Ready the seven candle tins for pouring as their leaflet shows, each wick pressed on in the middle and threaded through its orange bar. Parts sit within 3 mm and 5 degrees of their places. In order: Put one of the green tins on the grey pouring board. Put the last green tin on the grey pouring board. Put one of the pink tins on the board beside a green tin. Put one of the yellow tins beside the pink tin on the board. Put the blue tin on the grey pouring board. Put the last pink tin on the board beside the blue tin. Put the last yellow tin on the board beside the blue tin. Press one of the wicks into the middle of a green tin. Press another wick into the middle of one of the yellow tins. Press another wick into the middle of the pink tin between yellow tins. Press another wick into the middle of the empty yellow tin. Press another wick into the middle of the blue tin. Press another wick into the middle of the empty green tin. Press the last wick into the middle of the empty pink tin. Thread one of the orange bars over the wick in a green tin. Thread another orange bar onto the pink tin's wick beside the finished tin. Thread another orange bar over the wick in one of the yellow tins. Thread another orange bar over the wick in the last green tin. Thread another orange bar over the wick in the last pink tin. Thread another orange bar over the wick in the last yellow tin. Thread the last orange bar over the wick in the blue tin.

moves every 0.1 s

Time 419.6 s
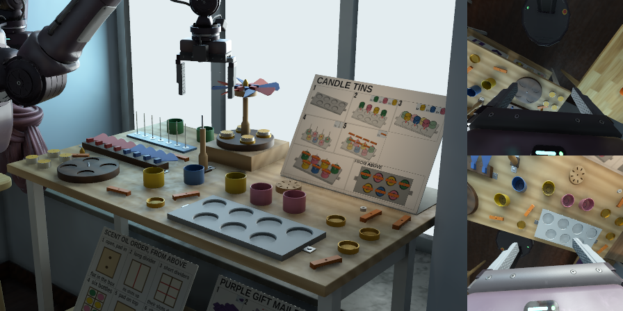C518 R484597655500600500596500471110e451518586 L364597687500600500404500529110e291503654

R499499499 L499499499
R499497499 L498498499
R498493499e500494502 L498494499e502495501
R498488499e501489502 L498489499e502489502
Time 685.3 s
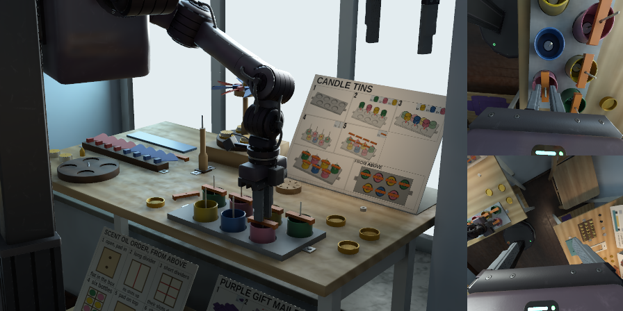C518 R565547527500600500549500413110e494469499 L516653605500600501565499576020e474555658

hold
hold
hold
L498499501
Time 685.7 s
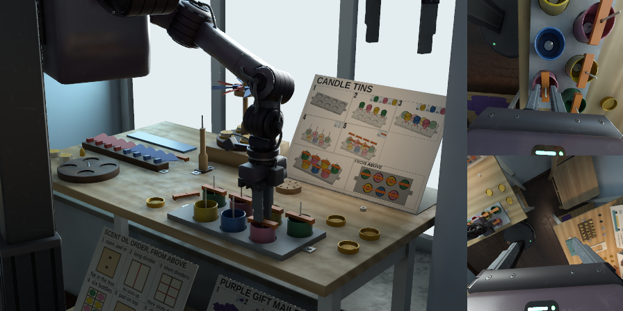C518 R565547527500600500549500413110e494468499 L516653605500600501565499576020e474555659

hold
hold
L499499501500495500506
L499500501500491500500e501500497
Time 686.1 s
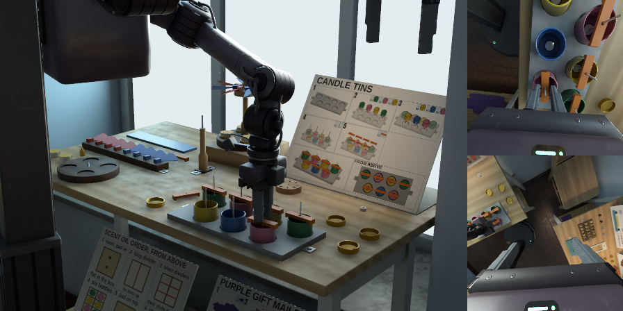C518 R565547527500600500549500413110e494468499 L516653605500600501560499580020e474556659

L499503501500493500500
L499504500
L498504500
L498503500
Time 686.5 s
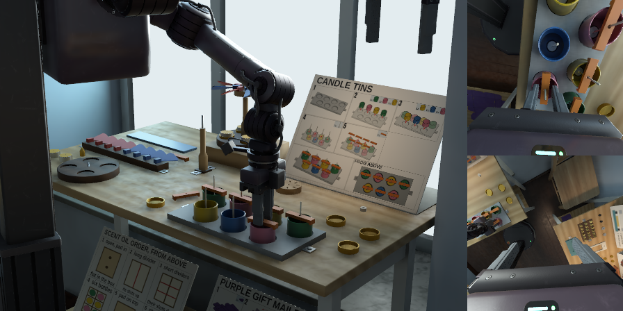C518 R565547527500600500549500413110e494468499 L516655605500600501557499582026e474556658

hold
L499500501
L499499501500500500482
hold
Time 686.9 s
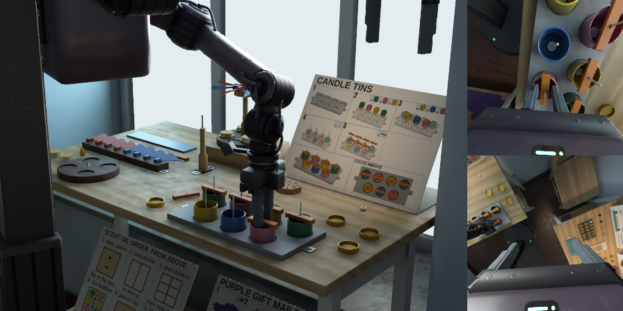C518 R565547527500600500549500413110e494468499 L516655605500600501557499582026e474556658

hold
hold
hold
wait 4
L499498500500501500500
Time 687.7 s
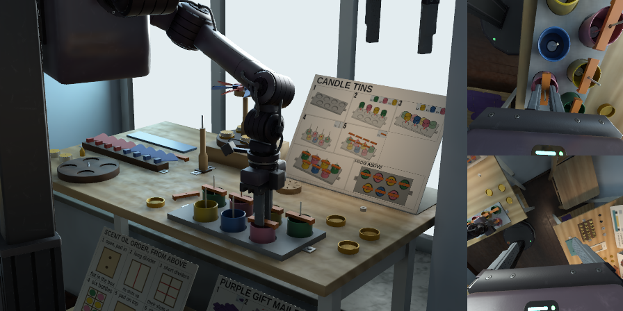C518 R565547527500600500549500413110e494468499 L516655605500600501557499582016e474556658

L499498500500506500500
L499498500500510500500
L498500500499507500500
L498501500499502500510
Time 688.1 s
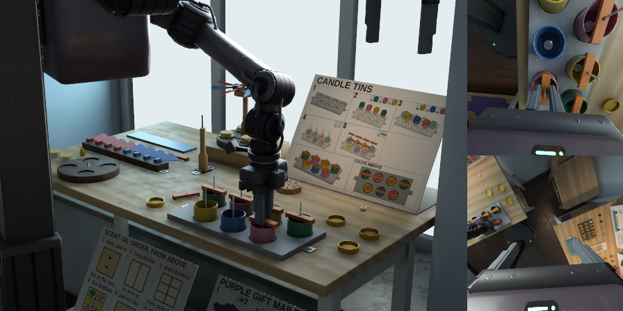C518 R565547527500600500549500413110e494468499 L516655605500600500565500576016e474556658

L498501501500500500506
hold
hold
hold
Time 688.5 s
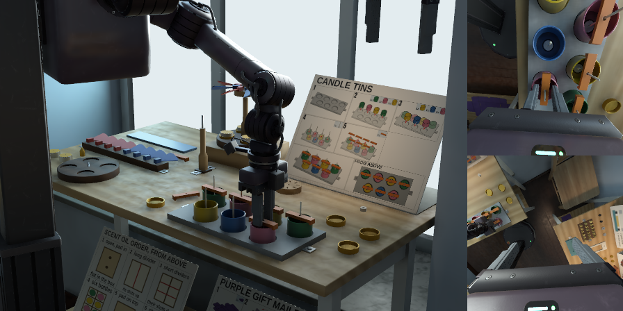C518 R565547527500600500549500413110e494468499 L516656605500600500565500576024e474556658

hold
hold
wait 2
L498493500
L498487500500500499479
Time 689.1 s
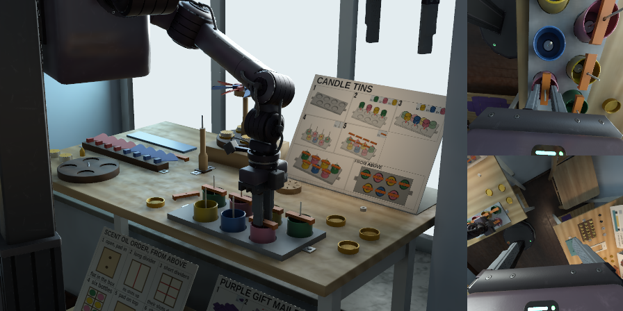C518 R565547527500600500549500413110e494468499 L516654605500600500565500576022e474555658

L499490501
L499496501500500500500
hold
hold
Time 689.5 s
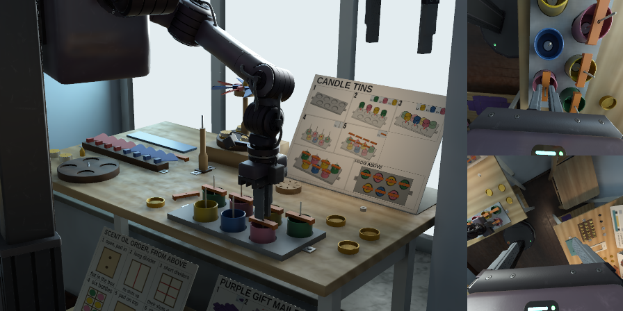C518 R565547527500600500549500413110e494468499 L516652605500600500565500576005e474554659

hold
hold
hold
L499498500
hold
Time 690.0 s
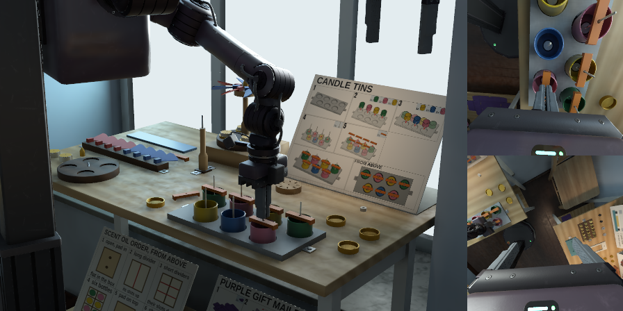C518 R565547527500600500549500413110e494468499 L516652605500600501565500576002e474554659

L499501500
L499504500
hold
L498503500500500500518
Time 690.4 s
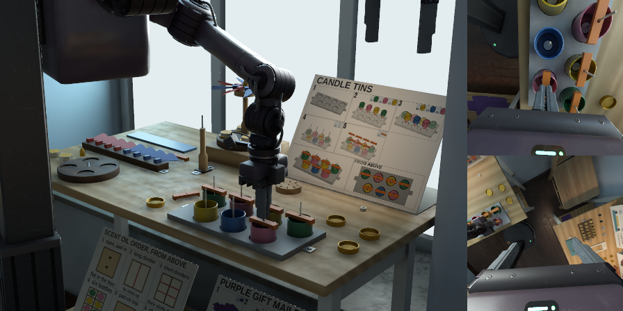C518 R565547527500600500549500413110e494468499 L516652605500600501565499576002e475554658

hold
hold
hold
hold
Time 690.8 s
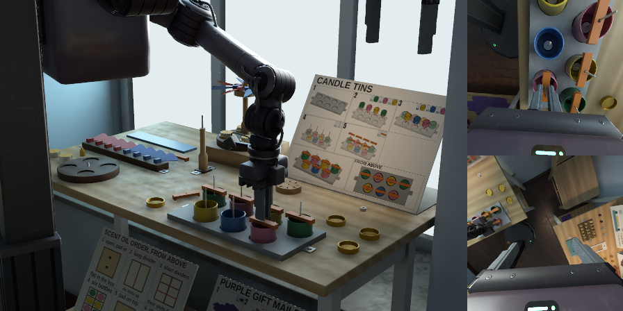C518 R565547527500600500549500413110e494469499 L516653605500600501565500576017e474555658

L499500500
hold
hold
L498488501
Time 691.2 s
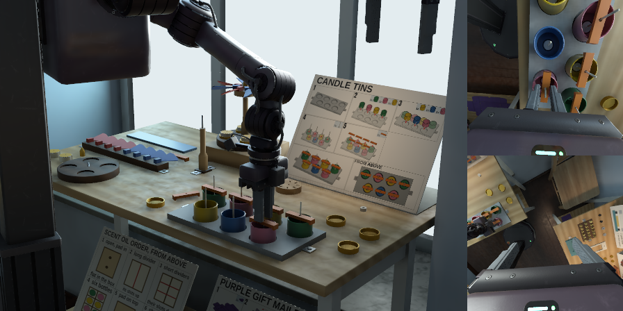C518 R565547527500600500549500413110e494468499 L516653605500600501565500576020e474555658

L499477501500500500540
L499471503500501500540e505482508
L498469506500504500540e506474511
L497468519500507500540e504466520
